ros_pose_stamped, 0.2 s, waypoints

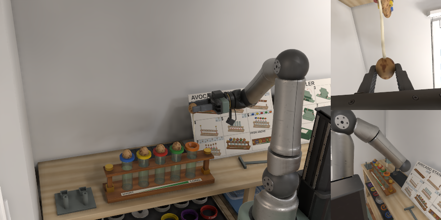R 213 -346 334, 99 -8 -9, 9 99 8, 35. Base. Camera 765 865 985, -30 -84 -45, -95 33 3
pose: {position: {x: 0.2127, y: -0.3463, z: 0.3339}, orientation: {x: 0.059, y: 0.736, z: 0.000, w: 0.675}}
gripper: {position: 0.0346}
base: {forward: 0.0000, left: 0.0000, turn_left: 0.000}

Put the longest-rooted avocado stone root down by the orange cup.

pose: {position: {x: 0.2087, y: -0.3376, z: 0.3200}, orientation: {x: 0.011, y: 0.713, z: 0.001, w: 0.701}}
gripper: {position: 0.0314}
base: {forward: -0.0010, left: 0.0000, turn_left: 0.000}
